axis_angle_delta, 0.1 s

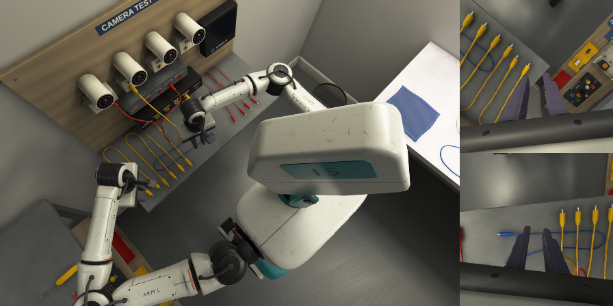R 437 47 109, 0 0 -100, 19 98 0, 24. L 396 329 153, 0 1 -100, -79 61 0, 26. Base. Camera 94 229 1038, 23 -25 -94, -65 -76 4

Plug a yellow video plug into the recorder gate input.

right position: -0.1 0.2 0.0; rotation: 0.00 0.00 1.00 0.5
left position: -0.1 0.2 0.0; rotation: -0.82 -0.58 -0.05 0.2
base: 0.0 0.0 5.4
